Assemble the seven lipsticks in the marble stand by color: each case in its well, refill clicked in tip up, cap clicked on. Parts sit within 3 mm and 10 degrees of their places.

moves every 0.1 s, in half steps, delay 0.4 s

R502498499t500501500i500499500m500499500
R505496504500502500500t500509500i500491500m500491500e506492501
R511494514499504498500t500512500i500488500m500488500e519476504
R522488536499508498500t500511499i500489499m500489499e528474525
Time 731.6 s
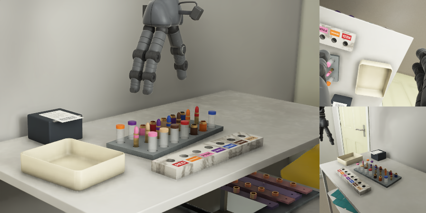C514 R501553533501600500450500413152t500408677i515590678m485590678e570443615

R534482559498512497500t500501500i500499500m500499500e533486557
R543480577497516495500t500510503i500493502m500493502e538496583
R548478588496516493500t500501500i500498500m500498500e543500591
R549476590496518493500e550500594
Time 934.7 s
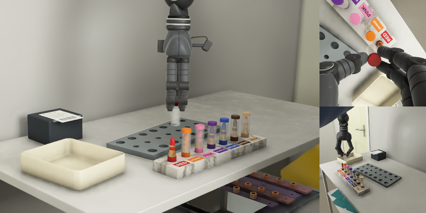C514 R510575571500600492500492400014t500480676i515517678m485517678e583458656

R501498497498500501500
hold
hold
R500508496t500505498i500497499
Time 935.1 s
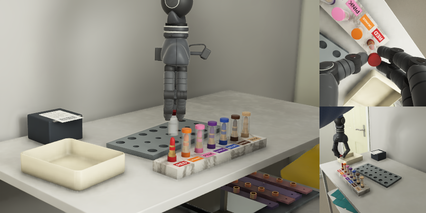C514 R509579566500600491500491400014t500480677i515517678m485517678e578460651

R499520494
R500536496
R501546497
R501540497
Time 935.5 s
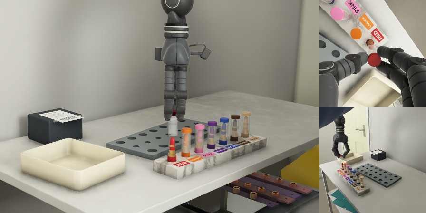C514 R509579565500600491500491400014t500480677i515517678m485517678e578460652

R501528497e492516498
R502516496
R502508496
R501508497
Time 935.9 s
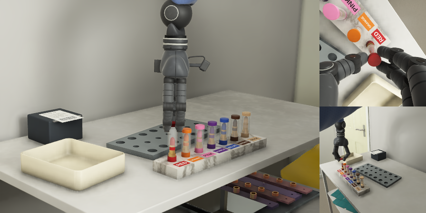C514 R509588565500600491500491400014t500480676i515517678m485517678e575465652

R500512500
R502514499
R502518499t500506498i500495498m500492497
R502520499t500507498i500493497m500490496
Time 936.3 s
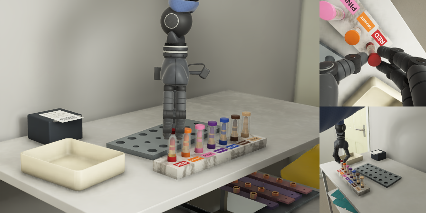C514 R509591565500600491500491400014t500480676i515517678m485517678e574467652

R499514498t500510497i500492497m500489496
R501512497t500511496i500492497
Rt500513495i500491497m500489496
R502504496m500488496
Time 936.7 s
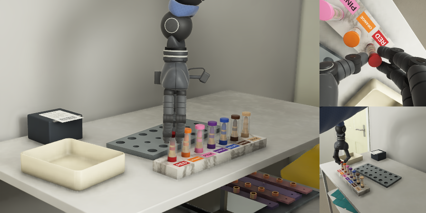C514 R509594565499600491500491400013t500481676i515517677m485517678e574469652

R502498496
R502494496t500514495i500490497
R501488497
R501482497
R501478497t500508497i500494498m500491497
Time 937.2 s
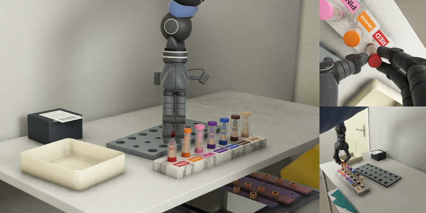C514 R509594565499600491500491400012t500482675i515516677m485516677e573469652

Rt500507498
Ri500495498m500492497
R501498497
hold
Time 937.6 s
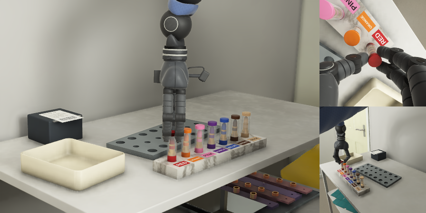C514 R509592565500600491500491400012t500482676i515516677m485517678e574468652

Rt500505498i500497499m500495498
R501508497t500502500i500499500m500498500
R501518497t500499500i500501500m500501500
R501518497t500498500i500502500m500502500
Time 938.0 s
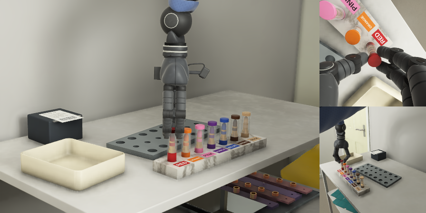C514 R509591565500600491500491400013t500481676i515516677m485517678e574468652

R501510497t500497500i500503500m500503500
R502508496t500496500i500505500m500504500
R502510496t500495500i500506500m500506500
R502506496e497500495
Rt500498500e498498497
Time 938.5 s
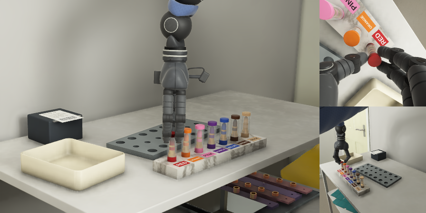C514 R509594565500600491500491400016t500479677i515518678m485518678e573470652

R501488497m500501500
R501476497t500501500
R501456497
R501436497t500496500i500505500m500504500
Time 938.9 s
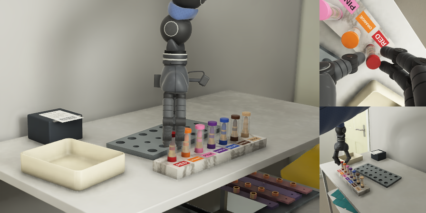C514 R509596565500600491500491400027t500474677i515523678m485523678e573470652

R501418497t500490500i500510500m500510500e521454496
R501410497e524448492
R501412497e524452492
R501426497e519462493
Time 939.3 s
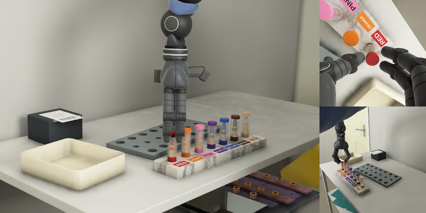C514 R509591565500600491500491400028t500474677i515524678m485524678e574467652

R501446497
R499462498
R499482498
hold
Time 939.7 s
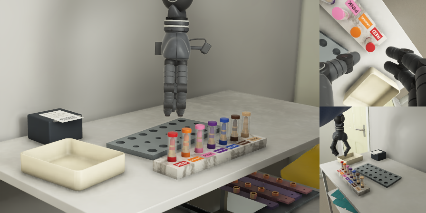C514 R509573565499600491500491400046t500465677i515534678m485534678e579457651

R502498496
hold
hold
hold
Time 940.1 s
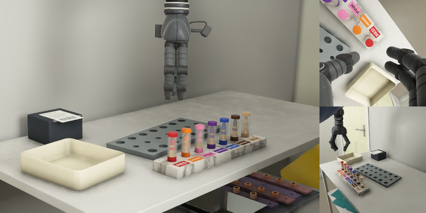C514 R509565565499600491500491400047t500464677i515534678m485534678e582452650

hold
hold
hold
hold
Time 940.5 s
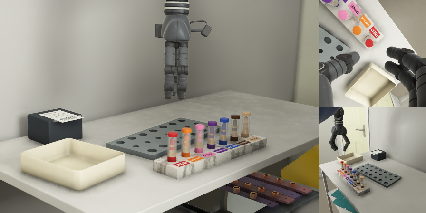C514 R509565565500600491500491400047t500464677i515534678m485534678e582452650

hold
hold
hold
hold
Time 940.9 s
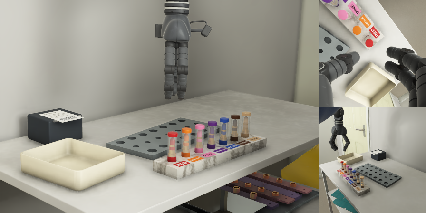C514 R509565565500600491500491400047t500464677i515534678m485534678e582452650

hold
hold
hold
hold
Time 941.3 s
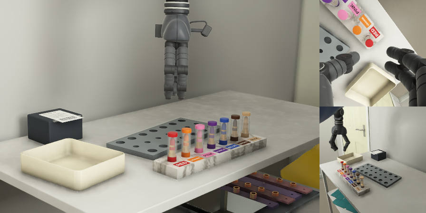C514 R509565565500600491500491400047t500464677i515534678m485534678e582452650

done
